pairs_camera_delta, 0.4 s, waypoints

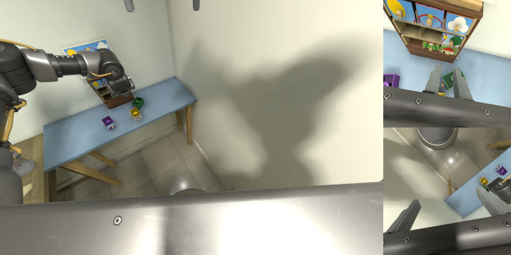R -52 -229 231, 0 55 84, -100 5 -3, 110. L -375 -205 704, -40 -11 91, 84 -45 31, 23. Base. Camera 637, 0 -55 -84

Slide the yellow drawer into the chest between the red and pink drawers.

R: position x=+0 y=+0 z=+0 | L: position x=+72 y=+146 z=+16 rotation rx=+0.1 ry=+0.0 rz=-1.1 | base forward=+0 left=+0 turn_left=+0.0
